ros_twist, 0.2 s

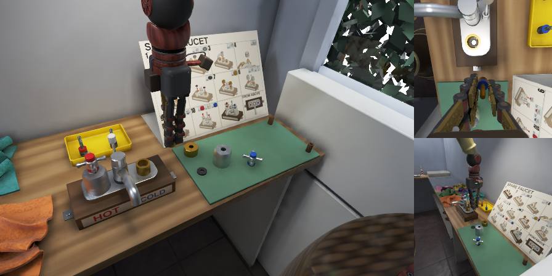R 521 222 988, 1 -1 -100, 93 36 0, 18. Camera 57 256 1350, 76 -20 -62, -19 -98 9

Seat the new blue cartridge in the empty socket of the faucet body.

twist: {linear: {x: -0.101, y: 0.155, z: 0.011}, angular: {x: 0.00, y: 0.00, z: 0.00}}
gripper: {position: 0.012}
